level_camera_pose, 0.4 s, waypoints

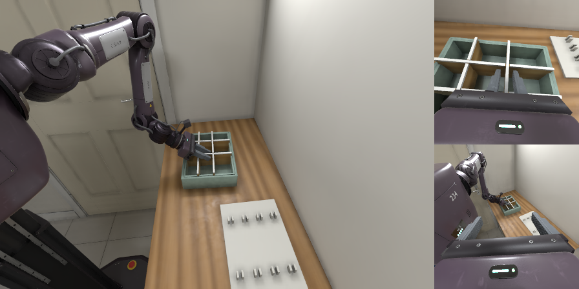R -238 119 30, 28 38 88, 95 0 -30, 110. L -54 564 604, 80 60 4, 5 0 -100, 26. Base. Camera 635, -2 64 76, 100 2 0
R440530257528538588595500470110 L486641401580560504505500400026 B500500500

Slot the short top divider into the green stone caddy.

R441530258 L486636400580560504505500400026
